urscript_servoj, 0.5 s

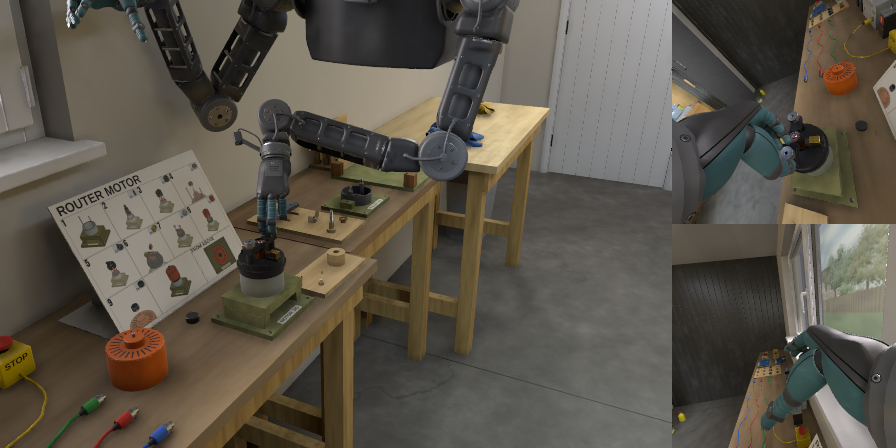R joints 7 27 28 142 49 -78 44, 475 -318 1425, 56 55 -62, 83 -40 39, 96, tips 15 -12 123, 21 106 124, 4 106 125, -13 107 122. L joints 15 -3 -69 97 -25 -109 91, 348 -86 1027, 1 -1 -100, -86 -51 0, 24, tips 15 -27 124, 24 -66 125, 6 -66 125, -10 -40 66. Torso joints 756. Base. Camera 1327 596 1548, -81 -43 -40, -47 88 -1
servoj([0.1148, 0.4681, 0.4944, 2.4719, 0.8490, -1.3560, 0.7767]) # right
rq_move(0) # right
set_thumb([0.015, -0.012, 0.123]) # right
set_index([0.021, 0.106, 0.124]) # right
set_middle([0.004, 0.106, 0.125]) # right
set_ring([-0.013, 0.107, 0.122]) # right
servoj([0.2606, -0.0496, -1.2045, 1.6945, -0.4418, -1.8970, 1.5883]) # left
rq_move(191) # left
set_thumb([0.015, -0.027, 0.124]) # left
set_index([0.024, -0.066, 0.125]) # left
set_middle([0.006, -0.066, 0.125]) # left
set_ring([-0.010, -0.040, 0.066]) # left
set_torso([0.756])
set_base([0.000, 0.000, 0.0000])

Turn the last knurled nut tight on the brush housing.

servoj([0.2835, -0.0367, -1.2271, 1.6917, -0.4093, -1.8960, 1.6099]) # left
rq_move(211) # left
set_index([0.024, -0.058, 0.125]) # left
set_middle([0.006, -0.058, 0.125]) # left
set_ring([-0.010, -0.040, 0.065]) # left
